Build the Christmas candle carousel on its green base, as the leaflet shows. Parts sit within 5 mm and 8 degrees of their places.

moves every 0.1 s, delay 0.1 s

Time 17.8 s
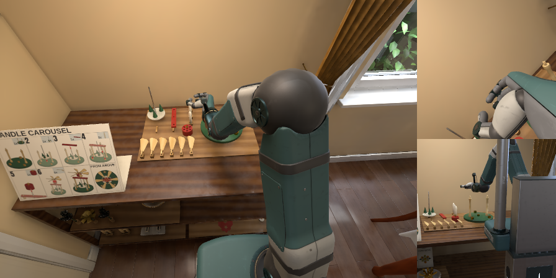C549 R483622408416514553555514583011t517529606i517565607m506544574e531544301

R463520533507496505500
R463520533507497505500
R464519533506497504500
R464519533506497505500
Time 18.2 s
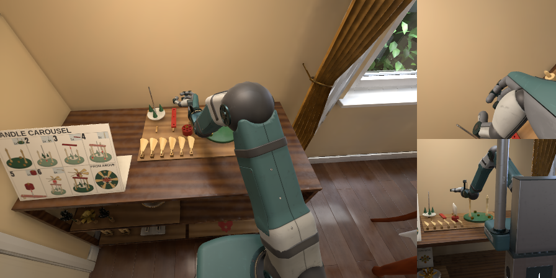C549 R466630422413504549549509587011t517529606i517565607m506544574e521559317

R464519534506497505500
R465519534506497505500
R467518531505498505500
R472515526504498504500
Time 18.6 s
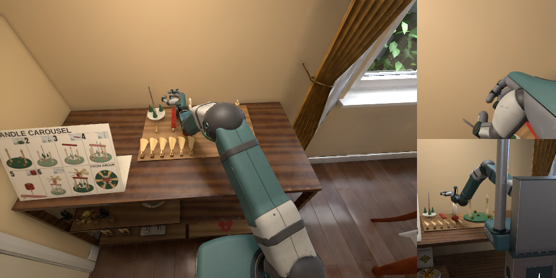C549 R449638436411493545544505589011t517529606i517565607m506544574e512580328

R479512521504499503500
R487508515503499502500
R493504510
R497500505501500501500
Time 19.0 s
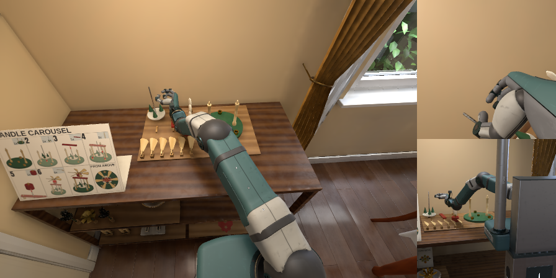C549 R441643444410488542542502591011t517529606i517565607m506544574e508598333

hold
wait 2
R501500500
R500500500
R497500502
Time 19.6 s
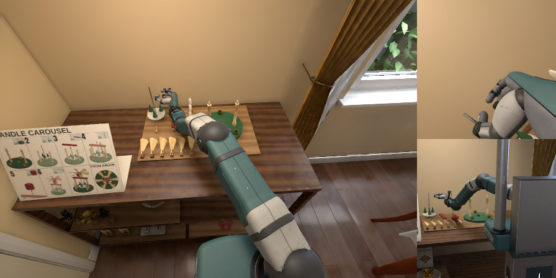C549 R440643445410487542542502591011t517529606i517565607m506544574e507600333

R492499504500499500500
R484497507
R478496510500498500500
R477497510500498500500
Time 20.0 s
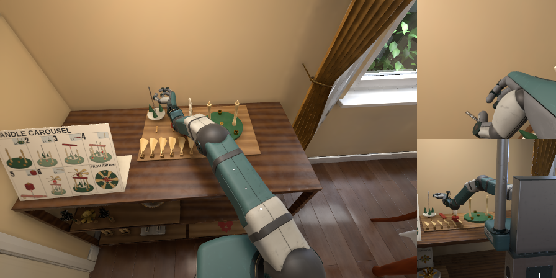C549 R436642446410487541541502591011t517529606i517565607m506544574e506604334

R480497509500498500500
R486497506
R492498503
R497499502
